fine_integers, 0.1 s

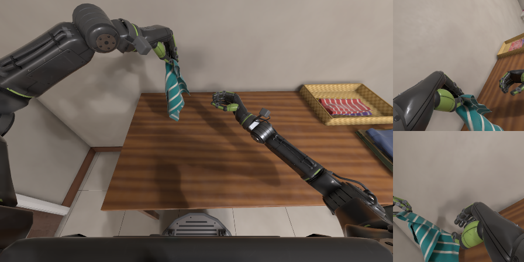R 557 -76 974, 23 97 0, 95 -23 23, 19, tips 15 30 124, 21 64 125, 4 64 125, -13 64 122, -27 66 109. L 574 76 1129, 36 -29 -88, -69 55 -47, 0, tips 14 -39 125, 21 -51 126, 3 -49 126, -12 -47 122, -28 -48 110. Base. Head 0 52. Camera 98 0 1354, 62 0 -79, 0 -100 0
55733,-7603,97424,-12843,-12869,-15456,1880,1478,3012,12393,2078,6368,12503,437,6417,12506,-1267,6420,12176,-2739,6612,10899,57389,7623,112921,-12417,25796,-6426,0,1379,-3910,12500,2076,-5100,12580,335,-4923,12614,-1208,-4717,12211,-2768,-4844,10960,0,0,0,0,9060

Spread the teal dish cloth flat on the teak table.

55784,-6738,97497,-13010,-12930,-15735,1880,1473,3020,12393,2080,6363,12504,431,6390,12523,-1271,6432,12179,-2758,6645,10873,57386,7627,112929,-12415,25797,-6426,0,1737,-6011,11725,2038,-3905,12091,439,-4233,12264,-1201,-4785,12196,-2761,-4841,10960,-2,13,1,19,9049
